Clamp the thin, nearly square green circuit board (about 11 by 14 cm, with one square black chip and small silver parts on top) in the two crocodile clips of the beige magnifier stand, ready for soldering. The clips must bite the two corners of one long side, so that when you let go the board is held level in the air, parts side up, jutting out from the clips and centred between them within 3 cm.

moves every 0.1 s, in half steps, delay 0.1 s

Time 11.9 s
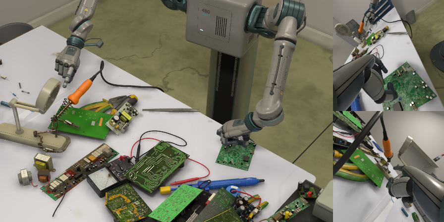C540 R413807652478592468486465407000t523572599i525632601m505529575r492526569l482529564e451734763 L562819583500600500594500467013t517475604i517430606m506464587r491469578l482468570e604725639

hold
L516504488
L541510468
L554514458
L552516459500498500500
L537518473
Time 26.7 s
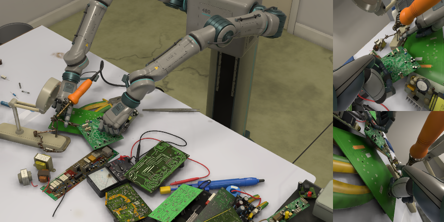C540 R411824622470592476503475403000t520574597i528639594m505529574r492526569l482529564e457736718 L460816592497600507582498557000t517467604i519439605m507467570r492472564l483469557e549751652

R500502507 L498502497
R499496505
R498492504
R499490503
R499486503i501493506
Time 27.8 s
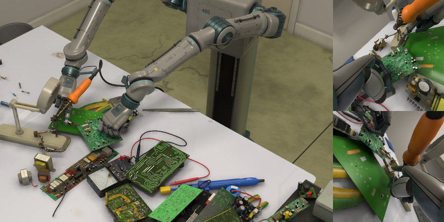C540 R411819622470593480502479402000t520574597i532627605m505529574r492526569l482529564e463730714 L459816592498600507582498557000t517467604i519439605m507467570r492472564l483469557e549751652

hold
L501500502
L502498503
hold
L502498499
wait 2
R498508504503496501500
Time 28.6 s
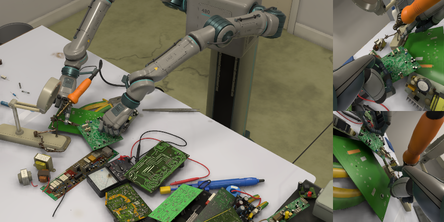C540 R411819623470593480502479402000t520574597i532627605m505529574r492526569l482529564e463730714 L460816592498600507582498557000t517467604i519439605m507467570r492472564l483469557e549750652

R495516508503492501500
R497524507
R498530504
R498534504
R498538504
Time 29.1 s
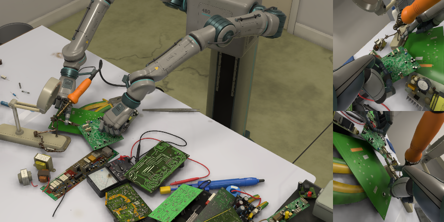C540 R411821623470593477505478403000t520574597i530633600m505529574r492526569l482529564e460733715 L460815592497600507582498557000t517467604i519439605m507467570r492472564l483469557e549750652

R499542505
R500542504
R500540504
R501536502 Lt501495497i502509495
hold
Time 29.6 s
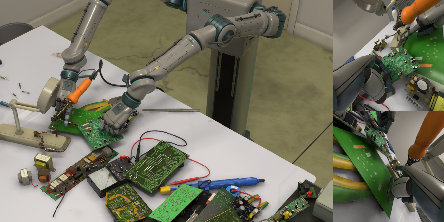C540 R410824623471592475506475403000t520574597i528636597m505529574r492526569l482529564e457737717 L460815593497600507582498557000t517467604i519439605m507467570r492472564l483469557e549750652

hold
L496504500
L495506503
L495506503
L497506502
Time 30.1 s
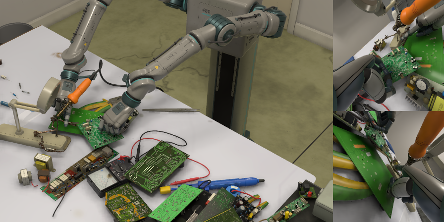C540 R410824623471592474506475403000t520574597i528636597m505529574r492526569l482529564e456737718 L460816593497600507582498557000t517467605i519439605m507467570r492472564l483469557e549749653

hold
L496504498
hold
hold
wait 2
L495506496
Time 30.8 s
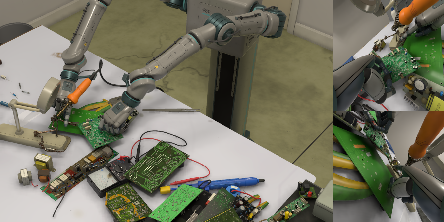C540 R410824623471592474506475403000t520574597i528636597m505529574r492526569l482529564e456737718 L460816594497600507582498557000t517467605i519439605m507467570r492472564l483469557e549749653

L494508494
hold
hold
hold
R501520502
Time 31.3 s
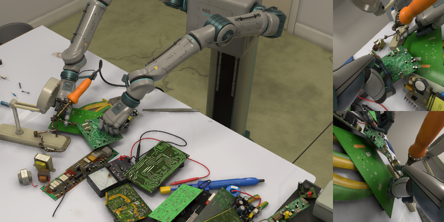C540 R410824623471592474506475403000t520574597i528636597m505529574r492526569l482529564e456737718 L460816594497600507582498557000t517467605i519439605m507467570r492472564l483469557e549750653

R503508501
R502500499e538476463
R502494499
R499492498
R500490500
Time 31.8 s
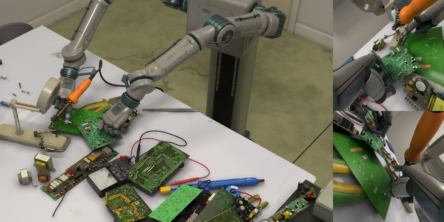C540 R411820623471593477506478403000t520574597i531631603m505529574r492526569l482529564e462732714 L459816593497600507582498557000t517467605i519439605m507467570r492472564l483469557e549750653

R500490500i502493505
R502494499
R500498500
hold
hold
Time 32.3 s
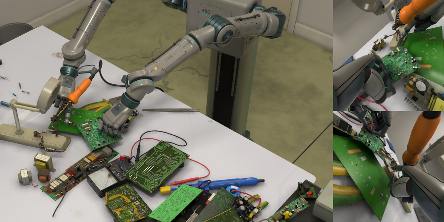C540 R411818623470593480505480402000t520574597i533627605m505529574r492526569l482529564e464730712 L459816593497600507582498557000t517467605i519439605m507467570r492472564l483469557e549750653

Lt501497499i500505498r500500499
Lt501500500i500499500r500500501
Lt500502500i500498500r499500500
Lt500505501i500496500r500500499
Lt499507500i499493501m500500505r500500503l500500502
Lt500507499i498492501m500498509l499500508
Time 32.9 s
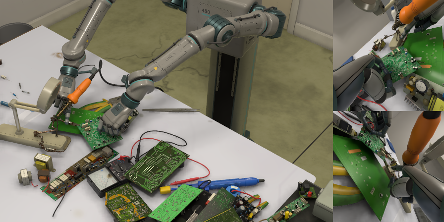C540 R411818623470593480505480402000t520574597i533627605m505529574r492526569l482529564e464730712 L459816593497600507582498557004t517470605i519436605m507467570r492472565l483469557e549750653

Lt500503499i498493501m500498509r499498509l499500506
Lt501500499m500497509l500500506
Lm500498508r499499505l500499506
Lt500499500m500499503r500498505l500498507
Lt500499500m499499503r500499503l500499503
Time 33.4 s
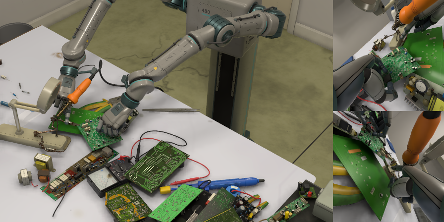C540 R411818623470593480505480402000t520574597i533627605m505529574r492526569l482529564e464730712 L459816593497600507582498557013t517474604i517429605m507465583r491470575l482469566e549750653

Li499500500m499499503r500499502l500499502
Lm500499502l500499502
Li499501500m500500502
Li500501500m500500501
L503500501i500501500
L504498502i500501500
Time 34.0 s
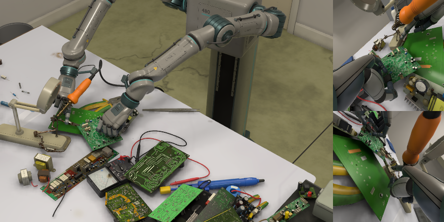C540 R411818623470593480505480402000t520574597i533627605m505529574r492526569l482529564e464730712 L459816593497600507582498557012t517473604i517430605m506464586r492469578l482468570e549749653

Li500502500
hold
hold
hold
R502494511500496500500 L501484502
R501488521499494498500 L505466504
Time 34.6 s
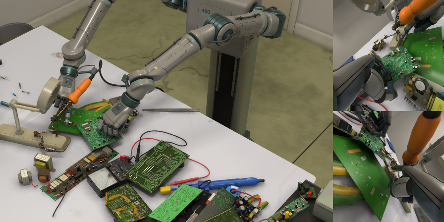C540 R411818623470593480506480402000t520574597i533627605m505529574r492526569l482529564e464730713 L460816594498600507582498557011t517473604i517431605m506464586r492469578l482468570e549748653

R498484532498492497500 L526454520
R494486541498492497500 L548452537
R488486549i500498502 L556452543e548400525
R486486558496498498500 L554460542
R490476569495506491500 L538474528
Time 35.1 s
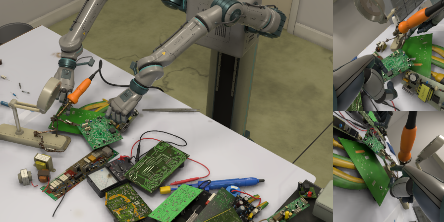C540 R409815633474594476510478403000t520574597i533624608m505529574r492526569l482529564e461726724 L470804601497600507582499558011t517473604i517431605m506464586r492469578l482468570e559725659

R495466580492518484500e502462573 L519486516
R498462578491522482500e510462571
R499468568493518485500 L503498501
R500478547497512490500
R500488523499508494500
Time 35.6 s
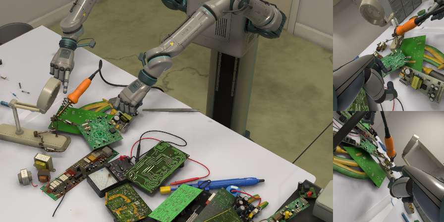C540 R409806652482594473493471405000t520574597i533624608m505529574r492526569l482529564e462718741 L474801604497600508582498558011t517473604i517431605m506464586r492469578l482468570e561722660

R501496509 L499502498
hold
hold
hold
hold
Li500499500
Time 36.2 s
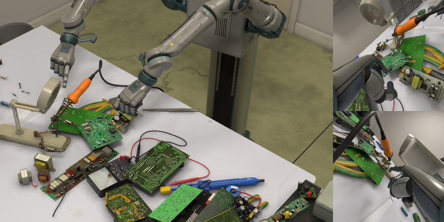C540 R409805654483595473491471405000t520574597i533624608m505529574r492526569l482529564e463717742 L474801604497600508582498558011t517473604i517431605m506464586r492469578l482468570e561722660

Lt512494503i500494503m500497504r500500501
Lt535477501i497467507m498475529r498494515l499498507
Lt547459491i503444498m496428535r493454539l491480526
Lt537446477i507443488m498402513r492416531l481445530
Lt509445469i508461481m500413484r493405502l478423508
Lt489459475i507485489r497435482l484436489
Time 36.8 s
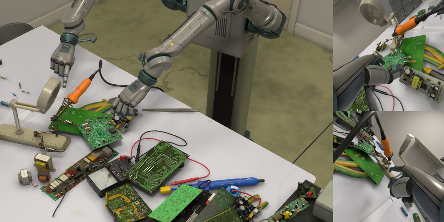C540 R409806654483595473491471405000t520574597i533624608m505529574r492526569l482529564e463717742 L474801604497600508582498558036t569428594i521372604m503382620r484410619l469434602e561722660

Lt489479486i505493492l496466484
Lt492492495i503496496m501494493r500491492l500487488
Rt505500499i493505496m501501508r499501509l502500505 Lt496497498i501497498r500493492l501494493
Rt512484513i493507494m501505513r499504513l502502507 Lt497498500i500499499
Rt512471520i494507494m501505513r499505513l501504510
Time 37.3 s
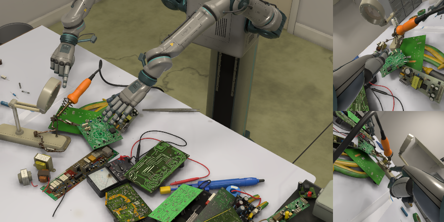C540 R409806654483595473491471405000t523573597i530627606m505529577r492526573l482528567e463717742 L474801604497600508582498558026t556396574i527360593m505351597r483361595l460381582e561722660

Rt513473517i498506494m500507513r498506512l499504510 Lt499500502i500500499
Rt514482508i499505495m499508512r498507512l498505510 Lt500500501
Rt515492502m499509512r498508512l498506510 Lt501501500l500500501
Rt514496499m500510511r499509511l498507509 Lt501500499
Rt512498498m500511511r500510510l498508509 Lt500500499l501500500
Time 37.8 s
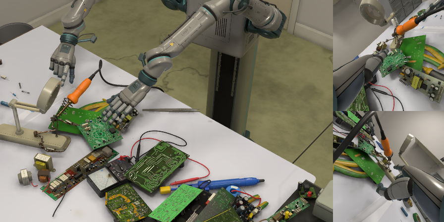C540 R409806654483595473491471405030t545543616i526635598m505541598r489537594l481536582e463717742 L474801604497600508582498558026t556396575i527360592m505350597r483359592l460380581e561722660

Rt511500497m500512510r500511510l497508508
Rt510501496m499513509r500512509l496508508 Lt499500500l500499499
Rt509501496m500514508r500513508l497509507
Rt509502495m500515507r500514507l500510506
Rt508502495m500515506r500514506l501512505
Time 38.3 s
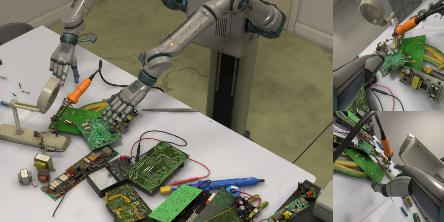C540 R409806654483595473491471405040t561543611i526635598m505561613r489554608l476548594e463717742 L474801604497600508582498558026t555396574i527360592m505350597r483359592l460379581e561722660

Rt508502495m500516505r499515505l502513504
Rt509502494m500516504r499516504l500513504 Le511502487
Rt511504491m500517502r499513503l501514503 L500498500e521504473
Rt512505489m500517501r500509503l501514501 Le525506468
Rt511506487m500517500r500506502l501515500 L500498500e524508467
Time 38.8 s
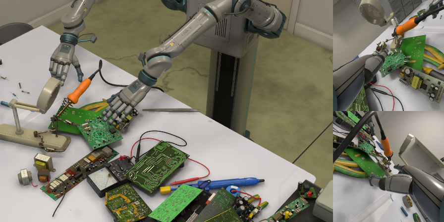C540 R409806654483595473491471405049t576547601i526635598m505586620r488577615l473569602e463717742 L474801604497600508582498558026t555396574i527360592m505350597r483359592l460379581e564723656

Rt510506487m500517499r500505502l500515499 Le526510466
Rt509506486m500517497r500506502l500515498 L500498500e526514466
Rt508507486m500517496r500505502l499514497 Le526518466
Rt506506487m500517495r500506501l499513496 L499498498e526520466
Rt505505489m500515495r499506501l499510497 Le525524464
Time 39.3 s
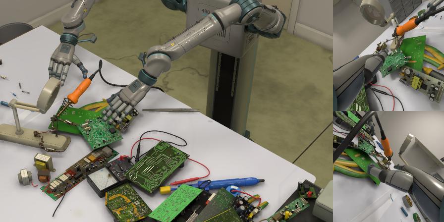C540 R409806654483595473491471405052t592557579i526635598m505613617r488585619l471592600e463717742 L474801604498600508582497558026t555396574i527360592m505350597r483359592l460379581e571727647

Rt504504490m500512496l499507498 L500498500e525528464
Rt503504491m500509497l499505499 L502498499e525532464
Rt503503492m500507497l499505498 Le526536466
Rt502503493m500507497l498505498 Le523544465
Rm500506497l498505498 L499498498e521546469
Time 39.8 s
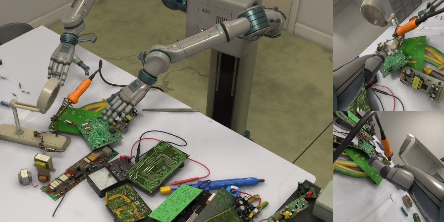C540 R409806654483595473491471405055t598563564i526635598m504630611r487591619l470603596e463717742 L474801604498600508582497558026t555396574i527360592m505350597r483359592l460379581e578736637

R503486493496502498500t501501497m500505498l499504498 L504502500498496501500e519534477
R515454475491506489500t501500499m500505498l499505497 L514514512499482503500e517498494
R525426460485508483500m500505497l499505496 L523526523499470503500e512470509
R528414453483510480500m500505497 L527528526498466501500e504460519
R529420455483510480500t501499500m500505496 L525530527500466500500
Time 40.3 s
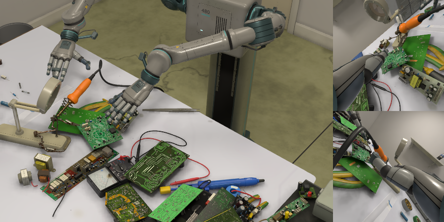C540 R413794648490593466483465408058t599564561i526635598m504639607r487591619l468611592e468712741 L478805607495600506571499570026t555396574i527360592m505350597r483359592l460379581e581735636

R525426457485510483500m500504497 L524530525500466500500
R519438465487508487500t501499500 L525532522498466501500
R513460478490504492500t502500499 L524530521498466501500
R505482490495502496500t502500499 L519532516500470500500
R500496496t502499499 L508538505500478500500e476502510
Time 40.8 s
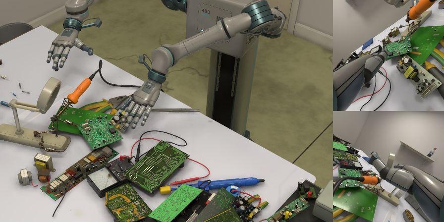C540 R419778639498590456472457414061t601563560i526635598m504643604r487591619l467612590e472709741 L484813612492600502546502589026t555396574i527360592m505350597r483359592l460379581e577727644

R501500497t502499499 L499540494500488500500e476516498
Rt502499499 L493540485e478524495
Rt502499499 L490532483e483524494
Rt502499499 L491520489e488518496
Rt502499499 L495508496e493508497
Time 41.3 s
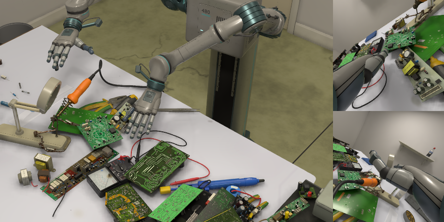C540 R419778638499590456472457414063t604562559i526635598m504643604r487591619l467612590e473709740 L483822610492600502539502592026t555396574i527360592m505350597r483359592l460379581e572732643

L499504498
Rt502500499
L500500500
Rt501499499
Rt501499499
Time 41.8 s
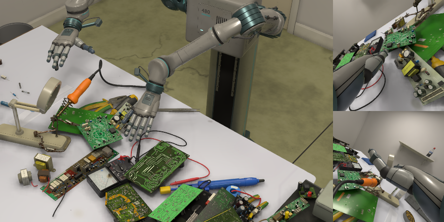C540 R419778638499590456472457414063t607561557i526635598m504643604r487591619l467612590e472709740 L483823610492600502539502592026t555396574i527360592m505350597r483359592l460379581e572732642

Rt500500499
Rt499501500 L500498500
hold
Rt498501501
Rt498502501
hold
Rt498502501
L499506498500498500500
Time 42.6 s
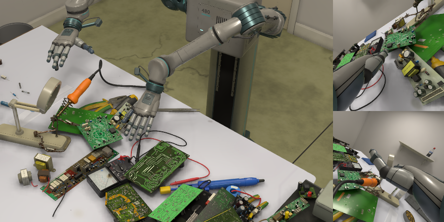C540 R419778638499590456472457414061t605563558i526635598m504643604r487591619l467612590e472709740 L483823610492600502539502592026t555396574i527360592m505350597r483359592l460379581e572732642

L495512496
L491512493
L489508493498500501500
L491504485497504499500
Rt501499500 L493502476495510496500
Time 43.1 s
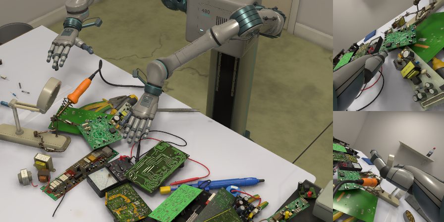C540 R419778638499590456472457414060t604564558i526635598m504643604r487591619l467612590e472709740 L481825608491600501539503592026t555396574i527360592m505350597r483359592l460379581e569734642

Rt502499499 L495500468494514494500
L496500465491518493500
Rt502498499 L493500465491520493500i500502502
Rt502498499 L493500465491520493500e505524485
L494500475493514497500i501501500
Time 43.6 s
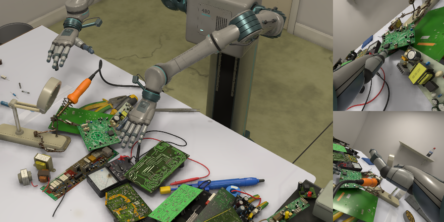C540 R419778638499590456472457414062t606562557i526635598m504643604r487591619l467612590e472709740 L479825599498600496553505585026t555396574i526361594m505350597r483359592l460379581e570740639

Re490504511 Li501498497
R500498500t501500499e484508519
R525480492496506498500t500500499e500496523 L498500492496506498500i501498498
R562458479493516497500t499501500 L496500474492516495500
R584452466496524498500t499500500 L497498464491522493500i501499499
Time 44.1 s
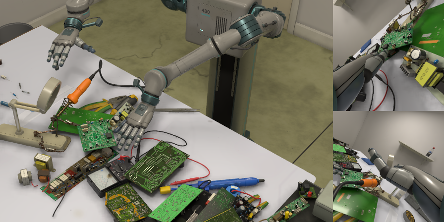C540 R422775637498589454468456416063t607561556i526635598m504643604r487591619l467612590e473708746 L479826596500600492559506580026t555396574i526361593m505350597r483359592l460379581e570742638

R591462457498526497500t499501501e471522541 L499500463489524493500i501498498
R584484445498526497500t498501502e445542517 L496500465489524493500i501498497
R570502434498530497500e471524459 L491500466490524495500
R567516422499534498500t499501500e512498411 L490500464489524497500
R570524414499534498500t499501500 L493502462488522500500i500499499
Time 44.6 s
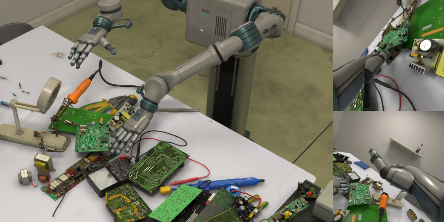C540 R444770622489588454446456428062t605563558i526635598m504643604r487591619l467612590e468712741 L477825586504598483576508564026t555396574i527360591m505350597r483359592l460379581e571748635

R547538411499528498500 L491502466492518502500i500498498
R513552413497520499500 L487500471496516505500
R488562414497514499500t500500501 L488504479496512505500i499499499
R478566413498512501500 L492502486498506504500
R474564413497512502500t501499500
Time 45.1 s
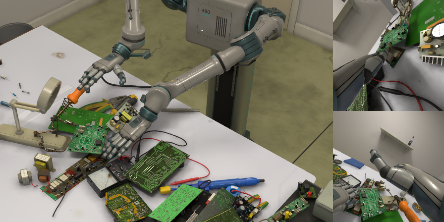C540 R450782598480588457432456442061t604563558i526635598m504643604r487591619l467612590e476720711 L475826578499597477585513551027t555396574i527359591m505350597r483359592l460379581e571754633

R471562417497512502500
R465564418497510502500t502499499
R458566423498510504500t501499499
R442566439498508504500t502499499
R424562459498504501500t502498499
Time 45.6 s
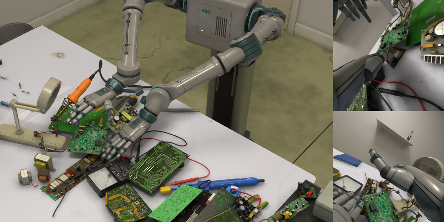C540 R441799576474587458427454449062t606562557i526635598m504643604r487591619l467612590e480745690 L474826578499597477585513551027t555396574i527359591m505350597r483359592l460379581e571754633

R419548481t501499499
R427532495 Li500500499
R440516501 Li501500500
R451506504t499501501
R465502504 Li500500501
